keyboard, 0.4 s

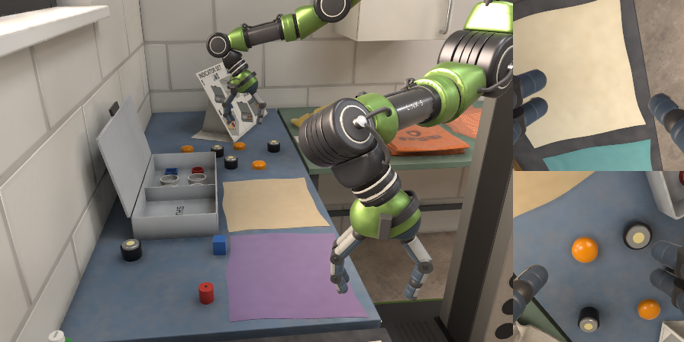R -42 406 1319, 0 100 0, -96 0 28, 78, tips 0 -48 146, 12 47 147, -12 47 147. L 169 405 504, 1 100 0, 96 0 -27, 77, tips 0 48 146, 12 -47 147, -12 -47 147. Base. Camera 594, 0 41 91, 100 1 0

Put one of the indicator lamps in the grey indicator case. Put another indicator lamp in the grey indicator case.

R> d4 r1 w5 k1 e14 x34 thumb 0 24 -4 index 0 -21 -2 middle 0 -21 -2 L> a21 r1 w32 e14 x26 thumb 0 -15 -2 index 0 11 -1 middle 0 11 -1
